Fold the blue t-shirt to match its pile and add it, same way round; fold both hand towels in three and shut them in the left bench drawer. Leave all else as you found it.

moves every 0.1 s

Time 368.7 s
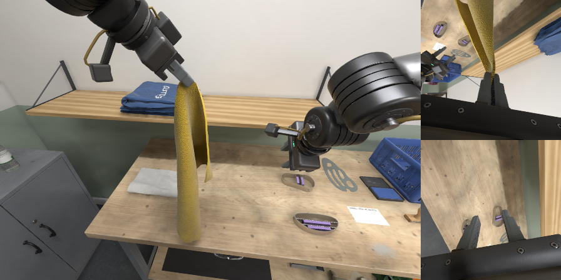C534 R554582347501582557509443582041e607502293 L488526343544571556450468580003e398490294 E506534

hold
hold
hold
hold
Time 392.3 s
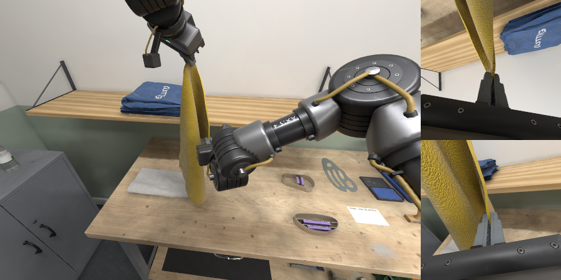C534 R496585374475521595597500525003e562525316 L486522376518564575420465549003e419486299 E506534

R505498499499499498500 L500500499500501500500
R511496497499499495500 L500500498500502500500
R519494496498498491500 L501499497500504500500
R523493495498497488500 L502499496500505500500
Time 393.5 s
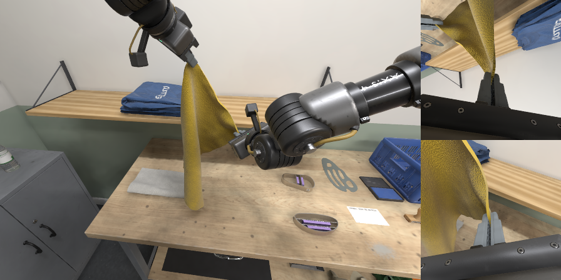C534 R522574368479540589584462537003e584504304 L488522371534564569433465565003e410489299 E506534

R522485491497496489500 L503499493499507499500
R522485489497496488500e521482478 L503499492500507499500
R523483488497496488500e519481477 L504499491500507499500
R522483487496497489500e519483477 L504499490500507499500
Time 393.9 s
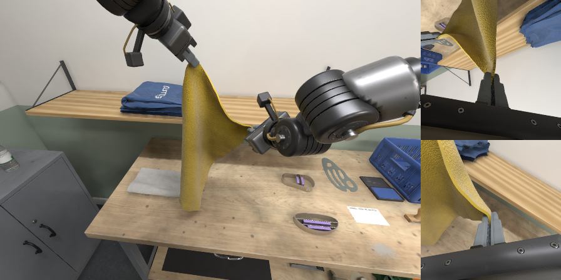C534 R531568363481547586575450544003e593497295 L489521368541564565439467572003e406491299 E506534

R521482487496497489500e518484477 L503498491499507499500
R521482487497496488500e517485475 L504499491499507500500
R521482488497496488500e516485475 L505499491499507499500
R520482488497497489500 L504499490499507499500
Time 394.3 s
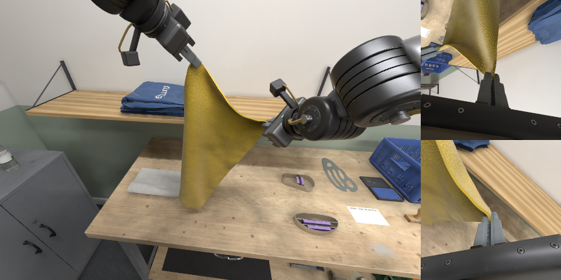C534 R540560358485554583563441550003e601491285 L491521364548564560446468578003e403492299 E506534

R519480487496497489500 L504499490499508499500
R517480487496496488500 L504499490500508499500
R516479487496496489500 L503499490499507499500
R515479488496496490500 L503499489499506499500
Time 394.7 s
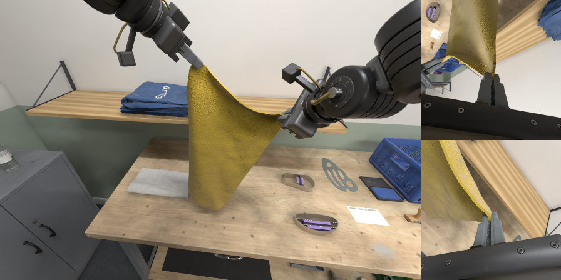C534 R548552353489560579550435556003e606486276 L492521360555564554454470583003e400494299 E506534

R515478489496496491500 L504499489499506499500
R515477489496495490500 L505499489498507498500
R514476489496495490500e511496482 L505498489498507498500
R513475489495495491500e509498485 L504499489498506498500
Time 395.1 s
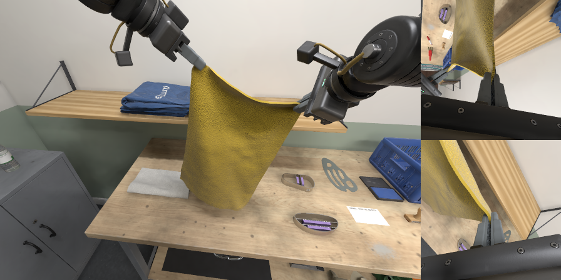C534 R554542348492566575537432563003e610483267 L494520356561564547461472588003e398495300 E506534

R512476488495496491500e506496485 L504499488498506498500
R511475487496496491500e503496487 L504499487498507498500
R510476487496495490500e503497490 L504498486499507498500
R510477486495495491500e500495489 L503499485498507498500
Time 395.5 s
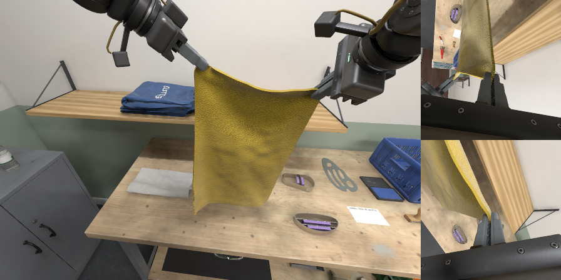C534 R558532343496571571523432569003e613482262 L496520350567563540468475592003e396497300 E506534

R509478484495496493500 L504499483498507498500
R507479482496497494500 L504499482498507498500e494502498
R506480480497497495500 L504499479497507498500
R505480478497497495500 L503499477497507498500
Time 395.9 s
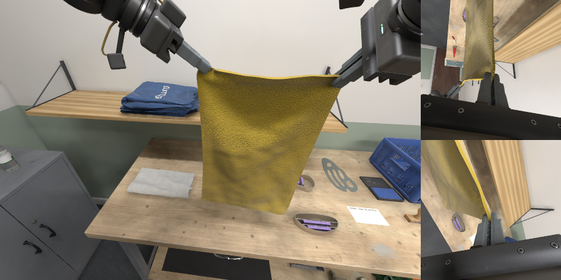C534 R561523335499575566515434574003e612479255 L498519342572562531477479595003e393498299 E506534

R504484481497498496500 L502499480498506498500
R502489486497499497500 L501499486499505499500
R501495494 L501500493
R500499499
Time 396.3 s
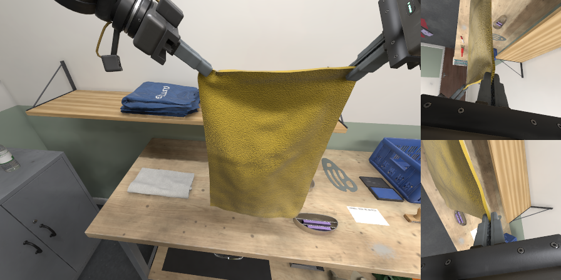C534 R562519330501577564511436576003e611477250 L499519337574561526482481596003e391500299 E506534

hold
R501500500500499500500
hold
hold
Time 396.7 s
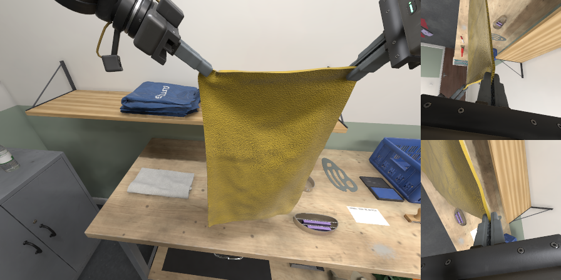C534 R562519330500577564511436576003e612477250 L499519338574561526482481596003e391500299 E506534

hold
hold
R500500501
R500500501
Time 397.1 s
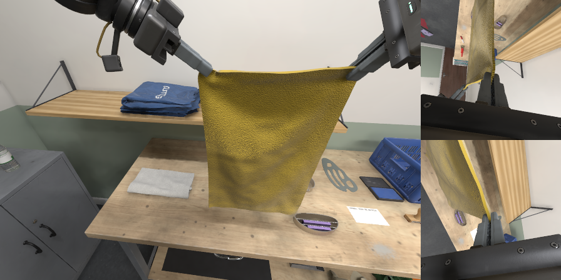C534 R562519331500577564511436576003e612477250 L499519338574561526482481596003e391500299 E506534

hold
hold
hold
hold
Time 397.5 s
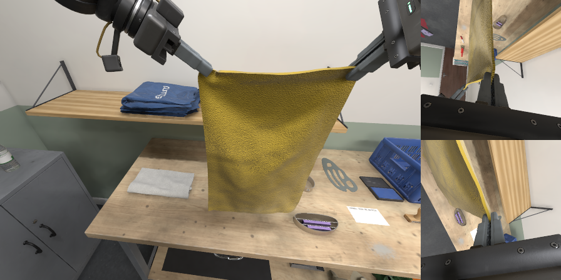C534 R562519331500577564511436576003e612477250 L499519338574561527482481596003e391500299 E506534

hold
R500500500
hold
hold
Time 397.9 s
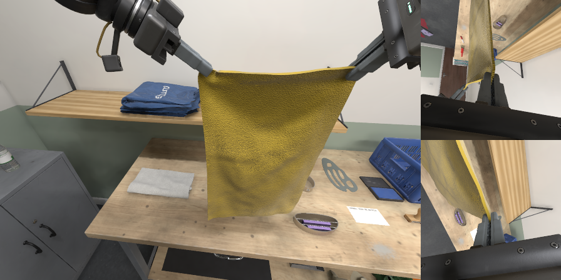C534 R562519331500577564511436576003e612477250 L499519338574561526482481596003e391500299 E506534

hold
hold
hold
hold
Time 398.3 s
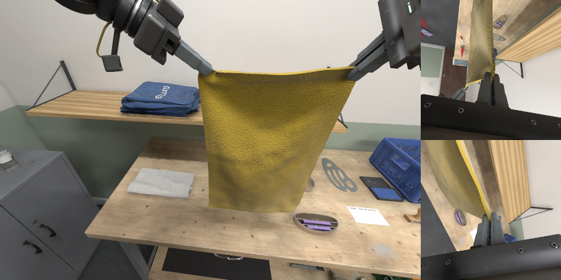C534 R562519331500577564511436576003e612477250 L499519338574561526482481596003e391500299 E506534

hold
hold
hold
hold
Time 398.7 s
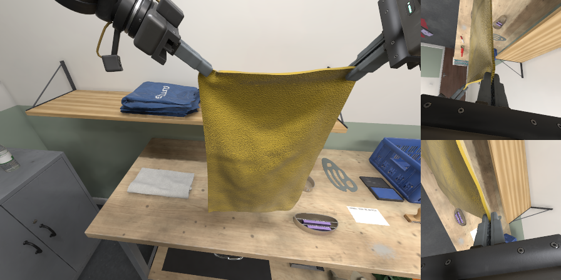C534 R562519331500577564511436576003e612477250 L499519338574561526482481596003e391500299 E506534

hold
hold
hold
hold
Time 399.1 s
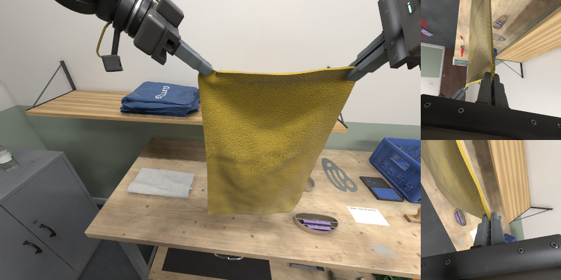C534 R562519331500577564511436576003e612477250 L499519338574561526482481596003e391500299 E506534

hold
hold
hold
hold
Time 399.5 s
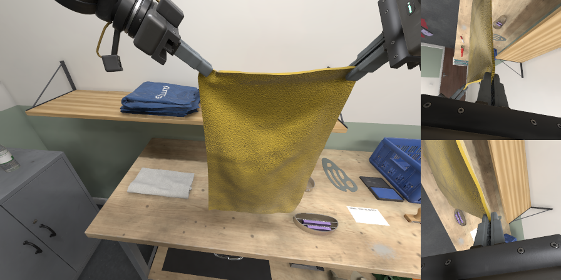C534 R562519331500577564511436576003e612477250 L499519338574561526482481596003e391500299 E506534

hold
hold
hold
hold
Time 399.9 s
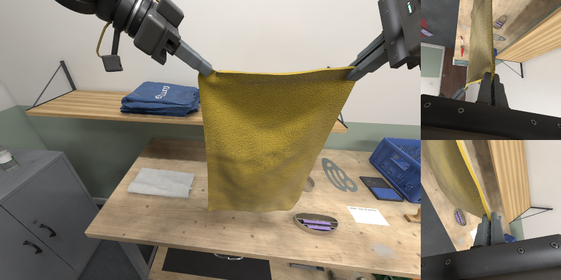C534 R562519331500577564511436576003e612477250 L499519338574561526482481596003e391500299 E506534

hold
hold
hold
hold
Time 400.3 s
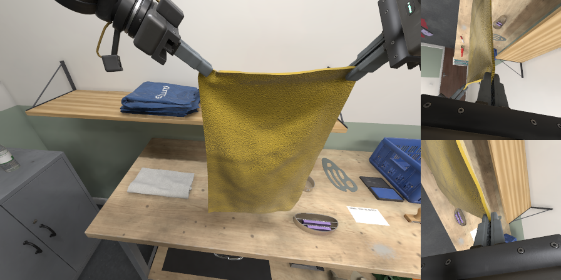C534 R562519331500577564511436576003e612477250 L499519338574561526482481596003e391500299 E506534

hold
hold
hold
hold
hold
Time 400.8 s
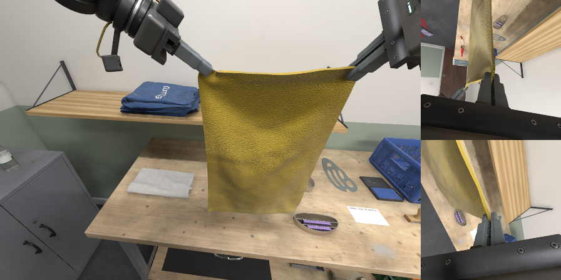C534 R562519331500577564511436576003e612477250 L499519338574561526482481596003e391500299 E506534

hold
R500503500 L499502499
R500509500e499508499 L499509499e500508499
R500517500e499517499 L500516500e500516499
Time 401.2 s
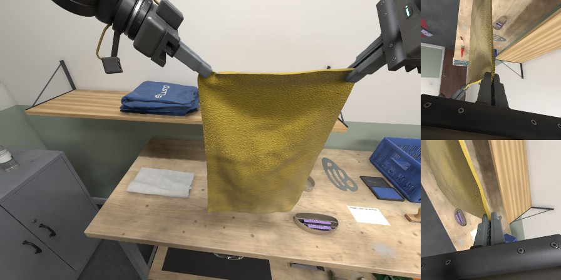C534 R562520331500577564511436576003e612476251 L498520337574562527482481596003e391499299 E506534

R500523500e499522500 L500523500e500522500
R500526500e501523501 L500526500e499524501
R500526500e501523501 L500526500e499524501
R500522499e500522500 L500523500e500522500
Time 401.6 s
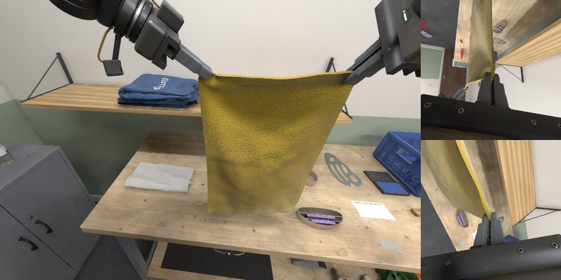C534 R562521331500577564511436576003e612476250 L499521337574561527482481596003e390499299 E506534

R500521499e500522500 L500522500e500522500
R500521499e500522500 L500521499e500522500
R500522500e500522500 L500521499e500522500
R500521500e499521500 L500521500e500521500
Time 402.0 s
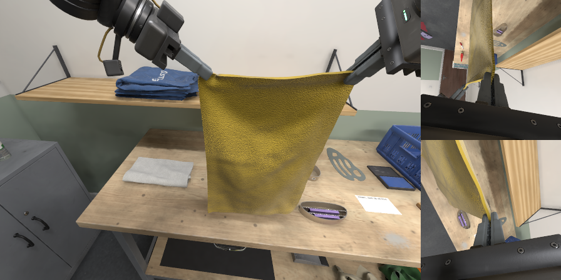C534 R562521331500577564511436576003e612476251 L499521337574561527482481596003e390499300 E506534

R500521500e499521500 L500522500e500521500
R500520500e499521500 L500520500e500521500
R500516499e498520499 L499515499e501519498
R500509499e498514498 L499508499e502512498
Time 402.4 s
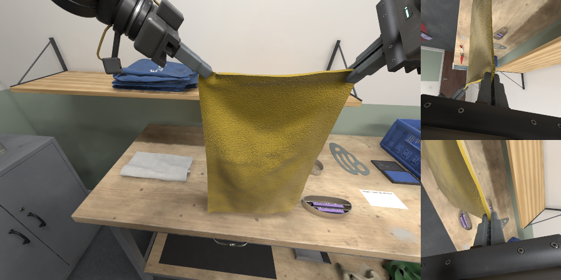C534 R562520331500577564511436576003e612476250 L498520337574561526482481596003e391499299 E506535

L500502499
hold
hold
hold
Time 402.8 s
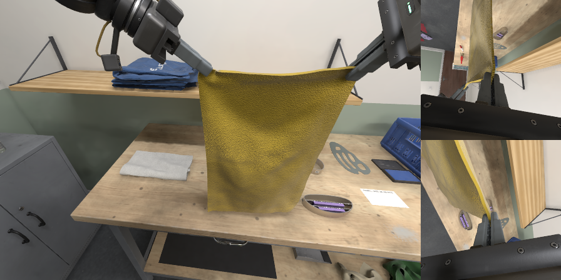C534 R562519331500577564511436576003e611477250 L499519337574561527482481596003e391499299 E506534

hold
R500500500
hold
R500500499 L500501499
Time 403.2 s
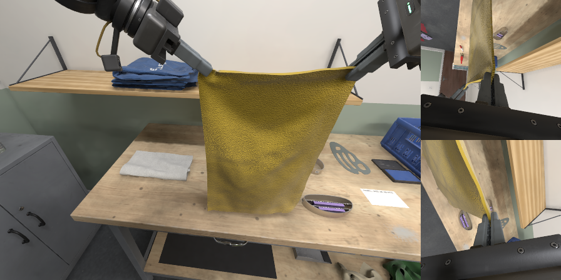C534 R562519331500577564511436576003e611477250 L499519337574561526482481596003e391500299 E506534

R500502497499500500500 L500502498
R499504495 L499503495499500500500
R499506493498500500500 L499505493
R499507491497500500500 L499506492
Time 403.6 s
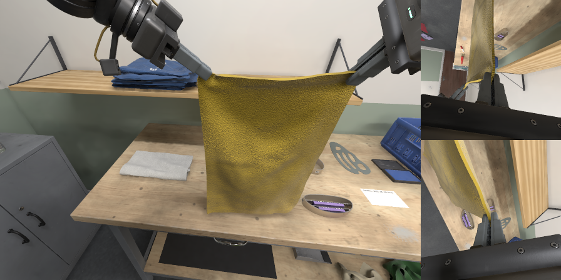C534 R562521328500578563511438578003e612477250 L498521335574562526481481596003e390500299 E506534

R499507491497500500500 L500506491
R499508491497500500500 L500506491499501500500
R499508491 L500506492
R499506493498500500500 L499505493
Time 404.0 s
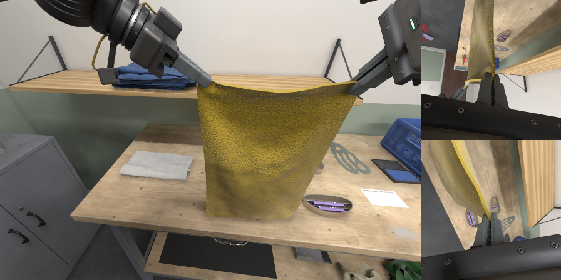C534 R562524325500580560511440579003e613478249 L498523332575562525482482597003e389501299 E506534

R499505494498500500500 L499504494499500500500
R499503496 L500503496
L500501498
hold
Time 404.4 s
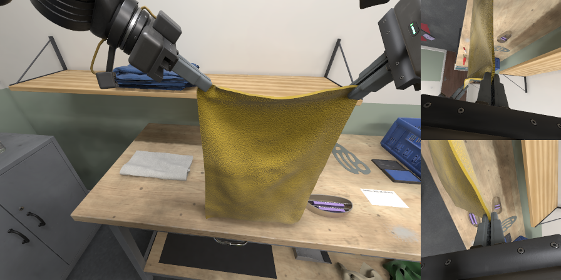C534 R561525324500581559511441580003e613478249 L498524331575562525482483597003e388502299 E506534

hold
hold
hold
hold
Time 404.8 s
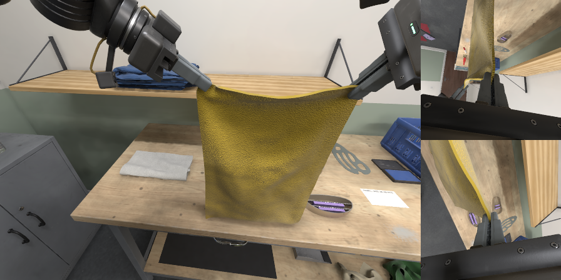C534 R561525324500581559511441580003e613478249 L498524331574562525482483597003e388502299 E506534

hold
L501500500
hold
hold
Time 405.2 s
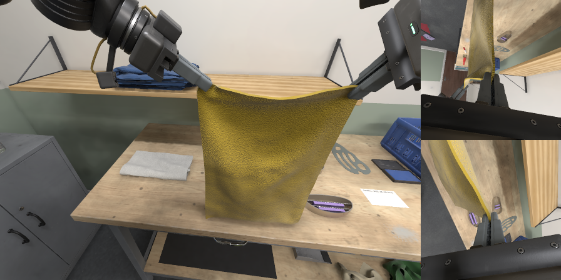C534 R561526324500581559511441580003e613478249 L498524331574562525482483597003e388502299 E506534

hold
hold
hold
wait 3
R500505503 L500506503
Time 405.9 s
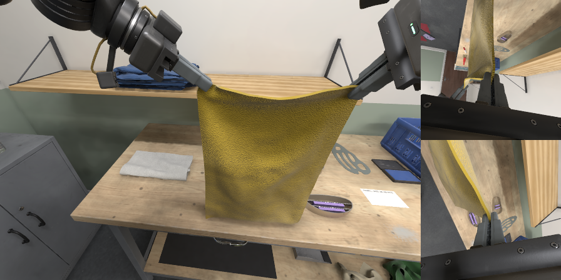C534 R561526324500581559511441580003e613478249 L499524331575562525482483597003e388502299 E506534

R501511508 L501511508
R502518515 L502517515
R503521521501500500500 L502521521500499500500
R503522524 L503522524500498500500
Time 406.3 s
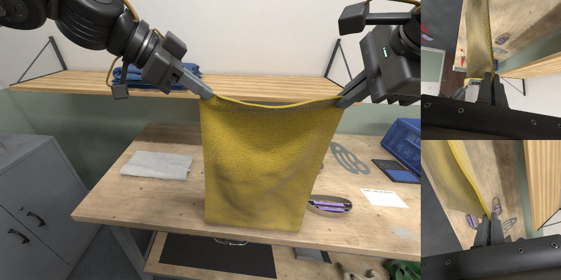C534 R562533330500580559511441580003e614480255 L499532337574562526481483597003e389505302 E506534

R503520525502500500500 L503520525500498500500e504509510
R503519525503500500500 L503519525500497500500e505508509
R503519524504500500500 L503519524e505510510
R503520524504500499500 L503520523501497499500
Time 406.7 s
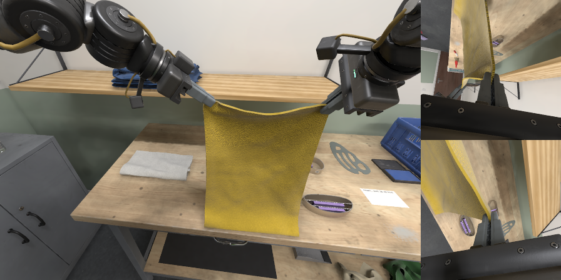C534 R563541341500578563512438577003e614484263 L500540348573562528478483596003e391509307 E506534

R503520524503500499500e500508517 L503521524501497499500
R503521523503500500500e501509516 L502522524501497499500
R503522522504500500500 L502523523501497499500
R503523521504499500500 L503522521502497499500
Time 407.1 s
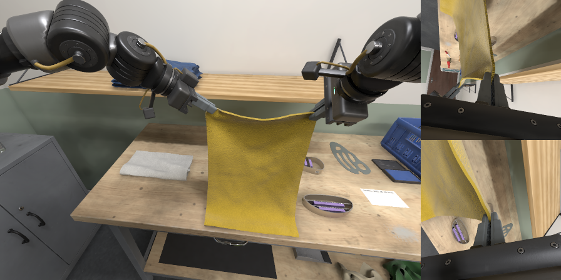C534 R565550351501575566511434574003e614488271 L502549358573560532473482595003e393515312 E506534

R503523521504499500500 L503522520502497499500
R503523521504500500500 L503523521501497499500
R502523521504500500500 L502523522501497499500
R502522521504500500500 L502523522501497499500
